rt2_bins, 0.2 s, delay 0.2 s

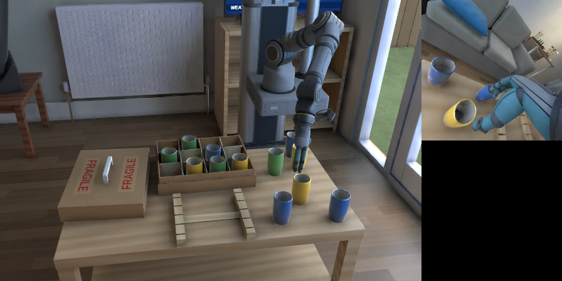R 608 -79 605, -1 0 -100, 89 -47 -1, 65, tips 13 0 104, 17 78 105, 3 78 106. Base. Camera 1572 -478 1256, -86 11 -49, 12 99 0

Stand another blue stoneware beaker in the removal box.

0 151 154 122 129 128 135 48 128 128 128 128 128 128 128 128 128 128 128 128
